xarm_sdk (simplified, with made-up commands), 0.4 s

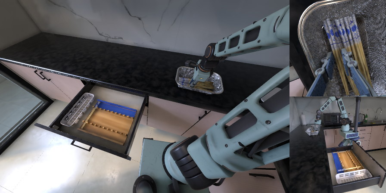R 482 -105 865, 26 -4 -96, 95 -16 26, 22. Base. Camera -8 145 1349, 58 8 -81, 14 -99 0
arm.set_servo_cartesian([481.8, -105.0, 865.3, 164.8, 0.1, 80.7])
arm.set_gripper_position(134)
base.move(0.0, 0.0, 0.0)

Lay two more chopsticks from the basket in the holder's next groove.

arm.set_servo_cartesian([482.0, -105.3, 863.5, 164.8, 0.1, 80.7])
arm.set_gripper_position(0)
base.move(-0.1, -0.1, 0.0)
